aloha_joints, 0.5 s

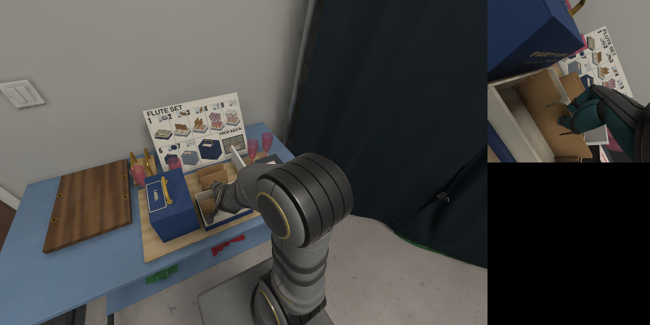R joints -5 3 3 145 -138 18 130, 433 13 904, 16 -24 -96, 98 13 14, 0, tips 14 32 104, 17 44 106, 4 42 105. Torso joints 537. Base. Camera 12 124 1512, 64 -30 -71, -42 -91 0
[-0.082, 0.052, 0.049, 2.529, -2.408, 0.316, 2.274, 0.00, 0.014, 0.032, 0.104, 0.017, 0.044, 0.106, 0.004, 0.042, 0.105, 0.537, 0.000, 0.000, 0.000]

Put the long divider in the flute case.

[-0.084, -0.034, 0.044, 2.520, -2.168, 0.248, 2.023, 0.25, 0.014, 0.019, 0.104, 0.017, 0.060, 0.104, 0.004, 0.057, 0.105, 0.537, 0.000, 0.000, 0.000]
